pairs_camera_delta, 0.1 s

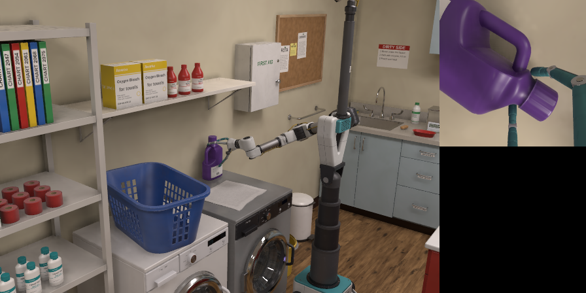R -45 -2 3073, -77 7 64, -20 -97 -13, 134, tips 0 -138 177, 36 20 200, -36 21 200. Base. Camera 1971, 1 -96 -29

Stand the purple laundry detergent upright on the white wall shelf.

position x=+0 y=+0 z=+0 grip=-19 index index_x=-24 index_y=-14 index_z=-5 middle middle_x=+24 middle_y=-13 middle_z=-5 | base forward=+0 left=+0 turn_left=+0.0
